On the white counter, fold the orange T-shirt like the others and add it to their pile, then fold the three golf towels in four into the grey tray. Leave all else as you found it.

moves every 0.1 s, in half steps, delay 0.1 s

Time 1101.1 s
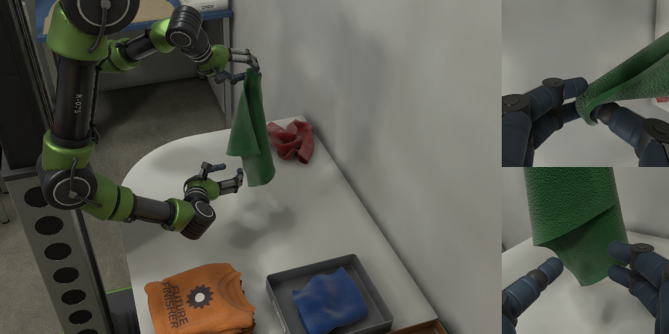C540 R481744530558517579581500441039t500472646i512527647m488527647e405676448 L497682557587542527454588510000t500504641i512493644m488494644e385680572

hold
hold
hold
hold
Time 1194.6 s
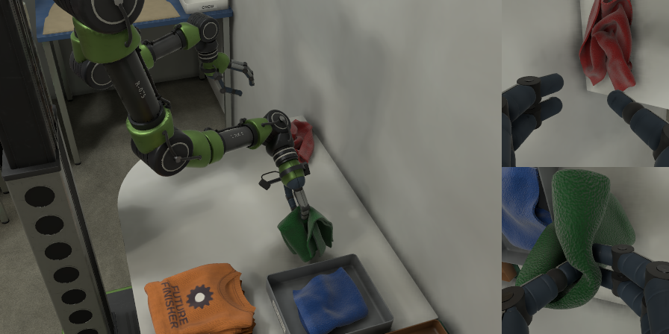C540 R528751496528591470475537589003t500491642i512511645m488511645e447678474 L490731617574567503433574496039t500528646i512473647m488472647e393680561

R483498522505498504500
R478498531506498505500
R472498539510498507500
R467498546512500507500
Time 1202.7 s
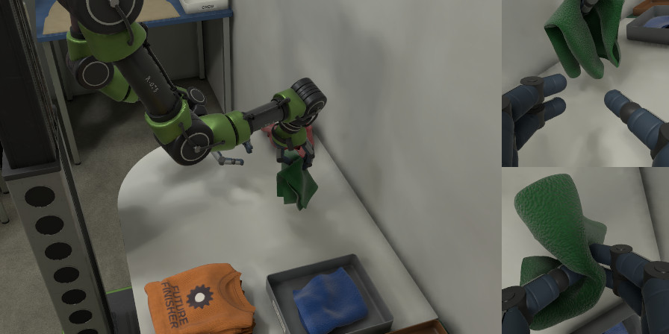C540 R528741535528595510596472495001t500493642i512510645m488512646e458675479 L489752557587525458452528417033t500525646i512476647m488476646e390680561

R496480499514542511500 L489506484479490501500
R496478499514540511500 L489506484479488501500m500501500
R494476501514540511500 L488506486479488504500
R493476500514540511500 L490506487480488503500
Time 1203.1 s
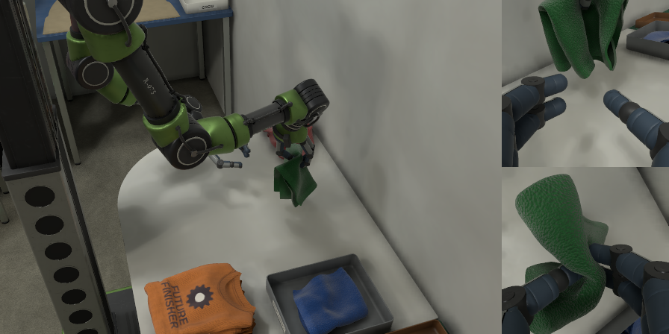C540 R527738535525596512594480471001t500493642i512510645m488512646e457676477 L488753554589521460457517412032t500525646i512476647m488476646e390680561

R491478498514540511500 L489506489480488503500
R491478498513538510500 L490506490482490504500t500499500i500501500
R491478498511534509500 L489506491485492503500
R491482498510528507500 L490506493486492502500
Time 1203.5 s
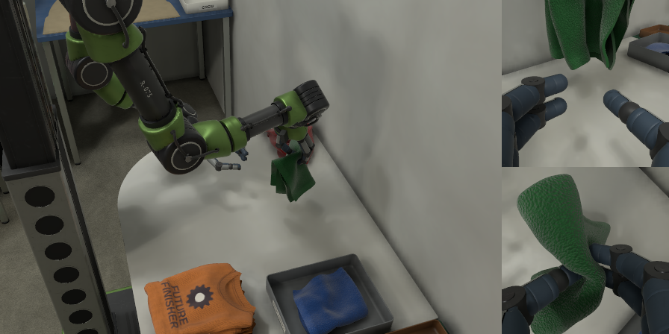C540 R526735535522597514587487452001t500493642i512510645m488512646e455677474 L487754553591519464462508408031t500525646i512476647m488476646e389680561

R493486500508522506500 L494504495490494500500
R496490499506514505500 L495502496493496500500
R497494500503508502500
hold
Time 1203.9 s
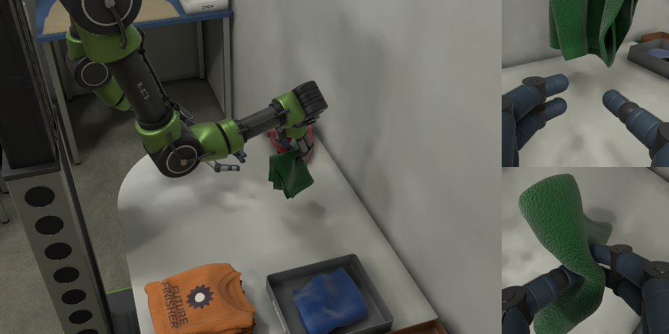C540 R525732535520597515580493440001t500493642i512510645m488512646e453677473 L485755552592517466465501406030t500524646i512477647m488476646e390680561

hold
hold
hold
hold
hold
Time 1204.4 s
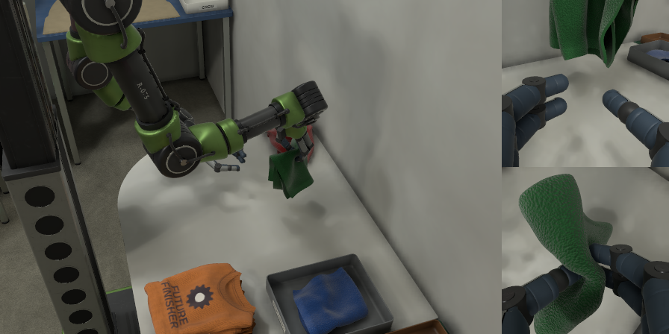C540 R525732535520597515579493439001t500493642i512510645m488512646e453677473 L485755552592517466465501406030t500524646i512477647m488476646e390680561

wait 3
L501498498
L512496491498498499500
L525494484
L540494475498498496500
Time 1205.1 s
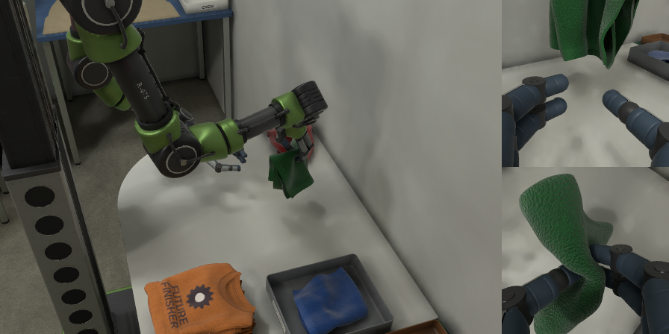C540 R525732535520597515579493439001t500493642i512510645m488512646e453677473 L487755551593517466466500406030t500524646i512477647m488476646e390680561

L550492471499498494500
L557492468498496493500
L557492468498496493500
L552492469498496493500
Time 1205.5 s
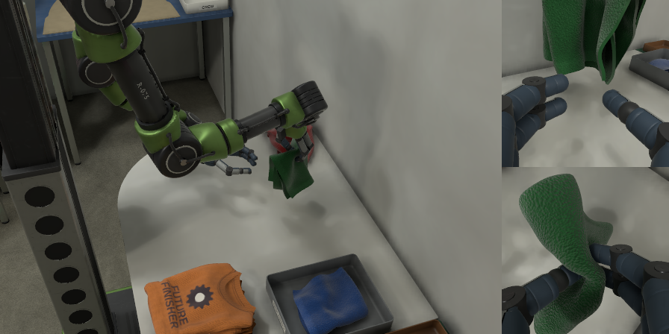C540 R525732535520597515579493439001t500493642i512510645m488512646e453677473 L494754547593514467467500406030t500524646i512477647m488476646e394681564

L544494473
L529494482
hold
hold
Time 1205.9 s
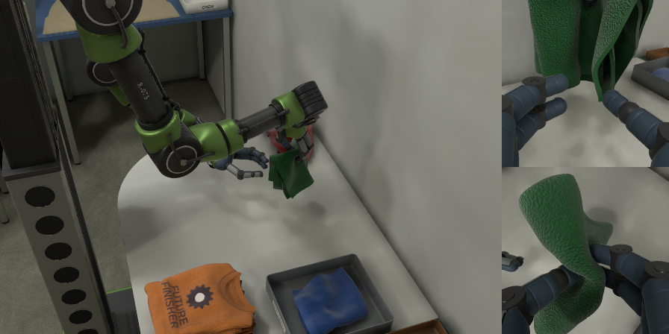C540 R525732535520597515579493439001t500493642i512510645m488512646e453678473 L502753543594511469469500405030t500524646i512477647m488476646e399681566

hold
hold
L508500496
L518500493
L530500490
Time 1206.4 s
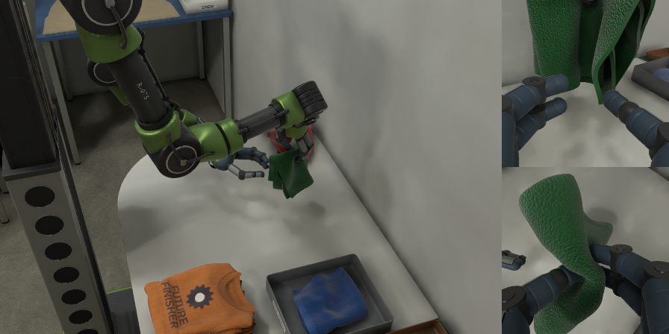C540 R525732535520597515579493439001t500493642i512510645m488512646e453678473 L503753542594511469469500405030t500524646i512477647m488476646e400681566

L536500490
L535500491
L530498490
L523500493
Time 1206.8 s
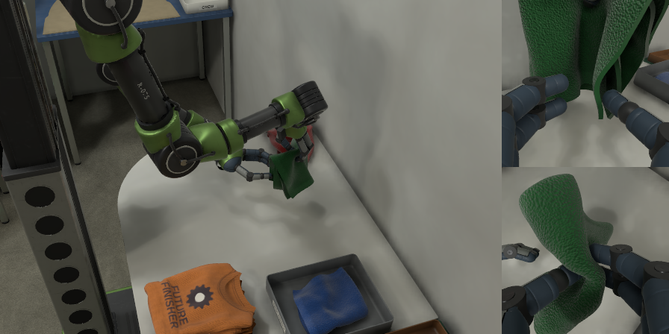C540 R525732535520597515579493439001t500493642i512510645m488512646e453677473 L509753541594511469469500405030t500524646i512477647m488476646e406680567

L518498493
hold
hold
hold
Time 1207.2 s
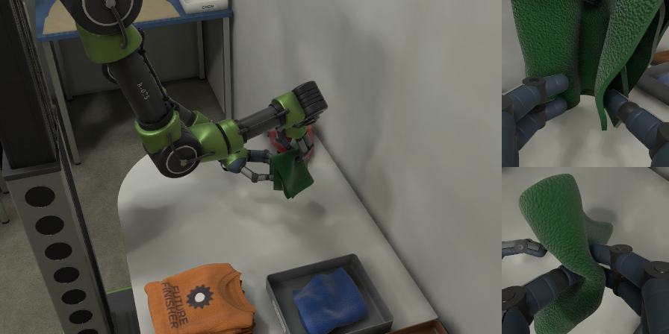C540 R525732535520597515579493439001t500493642i512510645m488512646e453678473 L512753540594511469469500405030t500524646i512477647m488476646e410680567

Lt500499500
Li500501500m500502500
L500498500t500497500i500503500m500504500
Lt500490497i500508498m500507499
L500500497t500480492i500515495m500513496
Lt500501500i500501500m500500501
Lt500505502m500497501
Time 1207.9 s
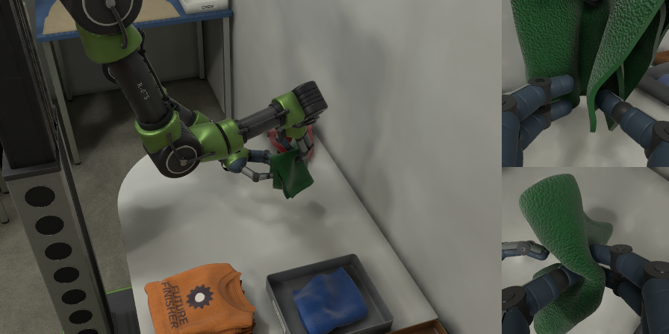C540 R525732535520597515579493439001t500493642i512510645m488512646e453678473 L512753540594511469469500405012t500513643i512485645m488484645e410680567

L497498498i500495503m500496502
L497498498t500501501i500501501m500502500
L496498495t500495499i500504499m500505499
L495498494t500498501i500503500m500503500
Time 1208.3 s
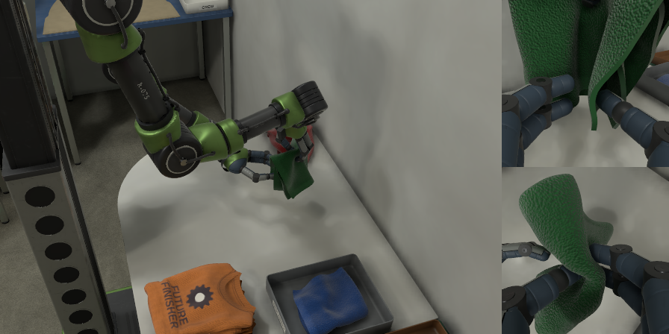C540 R525732535520597515579493439001t500493642i512510645m488512646e453678473 L512753539594511469469500405019t500518645i512482647m488482646e410680567

L496498492t500496499i500504499m500503499
L496498492t500488495i500511497m500510497
Lt500499500i500501500m500500501
L496500495t500492497i500506498m500506498
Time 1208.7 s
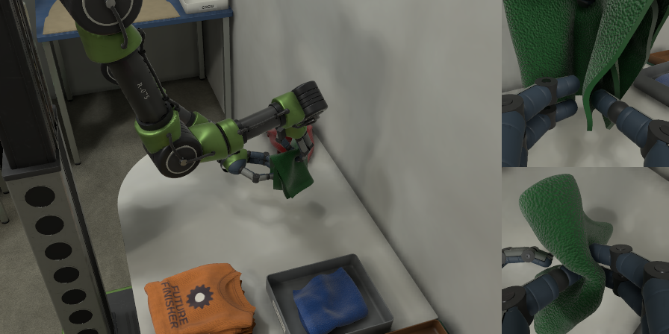C540 R525732535520597515579493439001t500493642i512510645m488512646e453678473 L511753539594511469469500405010t500514644i512487646m488486646e409680567

Lt500484492i500513494m500513494
Lt500479489i500517492m500517492
Lt500484492i500514494m500513495
Lt500483490i500515493m500514494
